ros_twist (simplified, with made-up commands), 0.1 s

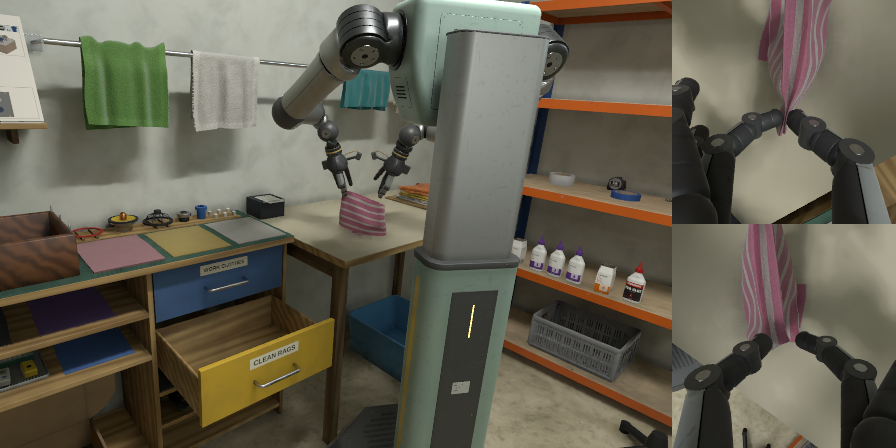R 568 -20 923, 22 30 -93, 96 -25 14, 20, tips 0 -20 145, 23 103 129, 0 18 147, -23 102 129. L 596 115 920, 5 -34 -94, -96 23 -14, 1, tips 0 11 144, 23 -78 145, 0 -8 145, -23 -78 145. Base. Camera -994 540 1286, 93 -23 -29, -23 -97 6

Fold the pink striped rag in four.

right_twist: {linear: {x: -0.009, y: -0.028, z: 0.025}, angular: {x: -0.05, y: -0.06, z: 0.01}}
right_gripper: {position: 0.020}
right_thumb: {thumb_x: 0.000, thumb_y: 0.000, thumb_z: 0.000}
right_index: {index_x: 0.000, index_y: 0.000, index_z: 0.000}
right_middle: {middle_x: 0.000, middle_y: 0.000, middle_z: 0.000}
right_ring: {ring_x: 0.000, ring_y: 0.000, ring_z: 0.000}
left_twist: {linear: {x: 0.002, y: 0.001, z: 0.020}, angular: {x: -0.05, y: -0.04, z: 0.00}}
left_gripper: {position: 0.000}
left_thumb: {thumb_x: 0.000, thumb_y: 0.000, thumb_z: 0.000}
left_index: {index_x: 0.000, index_y: 0.000, index_z: 0.000}
left_middle: {middle_x: 0.000, middle_y: 0.000, middle_z: 0.000}
left_ring: {ring_x: 0.000, ring_y: 0.000, ring_z: 0.000}
cmd_vel: {linear: {x: 0.000, y: 0.000}, angular: {z: 0.00}}
